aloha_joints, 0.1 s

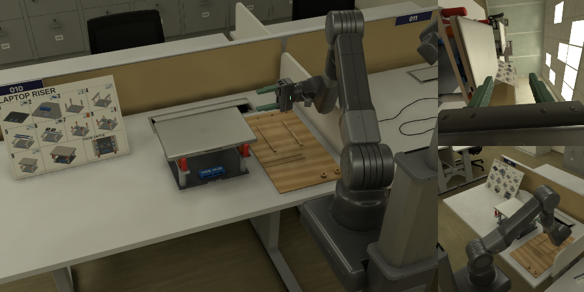R joints 16 64 89 -105 -97 116, 584 89 233, 0 100 0, 0 0 100, 60. Torso joints 534. Base. Camera -831 711 1213, 75 -25 -61, -33 -94 -2
[0.279, 1.114, 1.552, -1.825, -1.698, 2.027, 0.55, 0.534, 0.000, 0.000, 0.000]

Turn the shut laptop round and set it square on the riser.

[0.278, 1.076, 1.559, -1.819, -1.709, 2.058, 0.55, 0.534, 0.000, 0.000, 0.000]
